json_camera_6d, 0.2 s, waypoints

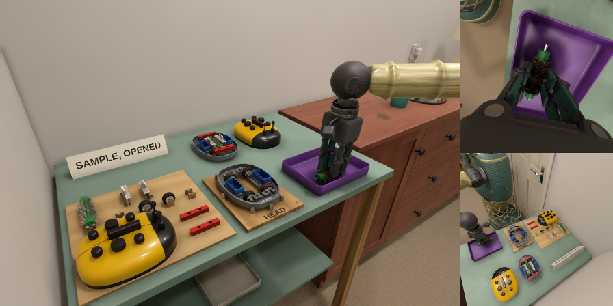R 276 35 749, 0 87 49, -51 -43 75, 29. Camera 1244, -1 -87 -49
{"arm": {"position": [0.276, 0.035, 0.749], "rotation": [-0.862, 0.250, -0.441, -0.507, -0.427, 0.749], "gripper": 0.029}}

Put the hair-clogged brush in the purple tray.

{"arm": {"position": [0.276, 0.035, 0.748], "rotation": [-0.862, 0.250, -0.441, -0.507, -0.427, 0.749], "gripper": 0.040}}
